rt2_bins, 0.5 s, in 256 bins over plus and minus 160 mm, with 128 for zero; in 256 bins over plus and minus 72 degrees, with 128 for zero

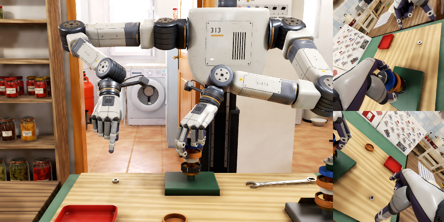R 426 -357 134, 0 0 -100, 100 7 0, 70, tips 15 -13 123, 15 102 125, 7 43 74, -10 40 66, -21 39 59. L 439 -133 119, 0 0 -100, -76 65 0, 54, tips 15 -11 124, 24 -80 126, 6 -80 126, -10 -40 66, -22 -39 60. Base. Camera 1378 -158 423, -98 -5 -20, -5 100 0

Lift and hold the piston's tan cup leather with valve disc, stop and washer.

0 128 128 128 128 128 128 68 128 128 128 128 128 128 128 128 128 128 128 128 128 128 128 128 128 128 128 128 128 158 129 111 127 127 137 127 128 134 126 128 128 124 129 128 125 128 128 128
